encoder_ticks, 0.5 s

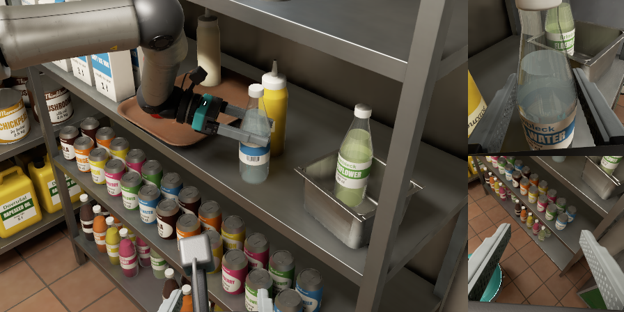R joints 39 44 -20 104 -76 88 -50, 399 -97 244, 2 82 -58, 100 0 3, 80. L joints 95 19 143 98 145 98 -150, 468 406 127, 96 -17 -24, -17 -98 2, 60. Torso joints 416. Camera 421 -452 693, -1 81 -59, 100 1 0
2489,2551,1821,3231,1179,3046,1484,80,3134,2267,3669,3159,3695,3159,337,60,416

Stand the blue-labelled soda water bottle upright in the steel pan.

2489,2551,1822,3232,1180,3046,1484,80,3320,2148,3609,3328,3671,3129,369,55,416
